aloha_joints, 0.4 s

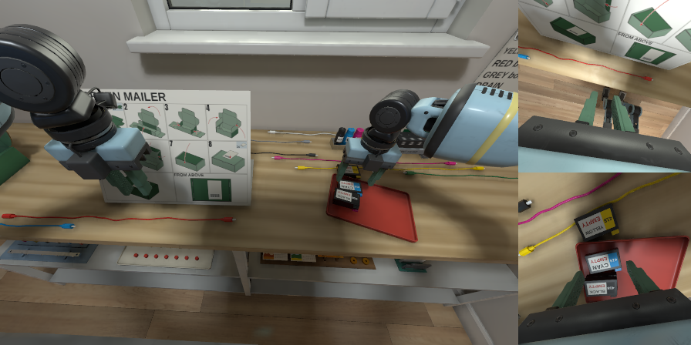R joints 129 43 -103 90 94 -81 56, 572 -257 55, -1 0 -100, -17 -99 1, 76. L joints 144 57 -96 123 105 -93 68, 426 246 177, 1 -1 -100, 3 -100 1, 26. Torso joints 317. Base. Camera 221 3 456, 67 3 -74, 4 -100 0
[2.507, 0.996, -1.682, 2.147, 1.836, -1.616, 1.181, 0.24, 2.245, 0.743, -1.797, 1.567, 1.648, -1.422, 0.981, 0.69, 0.317, 0.000, 0.000, 0.000]

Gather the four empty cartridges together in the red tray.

[2.507, 0.997, -1.682, 2.147, 1.836, -1.616, 1.181, 0.24, 2.184, 0.740, -1.807, 1.561, 1.603, -1.369, 0.976, 0.69, 0.317, 0.000, 0.000, 0.000]
